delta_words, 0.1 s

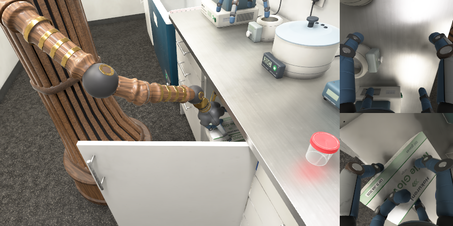R 197 833 831, 49 86 13, 26 0 -97, 115, tips 0 -55 181, 72 0 179, -2 79 182, 17 3 124. L 293 351 1071, 0 100 0, -55 0 -84, 195, tips 0 110 179, 110 0 179, 0 -110 179, -110 0 179. Camera 1422, -5 65 76, 100 8 0

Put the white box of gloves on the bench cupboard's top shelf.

R up 1 tipaway 0 open 11t500474500i500500500m500510500r507496494 L right 0 tipaway 0
